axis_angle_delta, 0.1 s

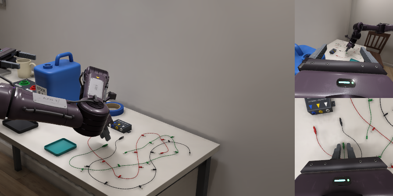R 589 -158 47, 35 -2 -94, -6 -100 0, 20. L 487 189 294, 42 -90 -7, -91 -42 -1, 110. Camera -378 -1153 790, 71 58 -38, 64 -76 4

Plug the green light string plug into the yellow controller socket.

right position: 0.1 0.2 -0.6; rotation: 0.35 0.94 0.00 0.5
left position: 0.0 0.0 0.0; rotation: 0.53 -0.79 -0.32 0.1
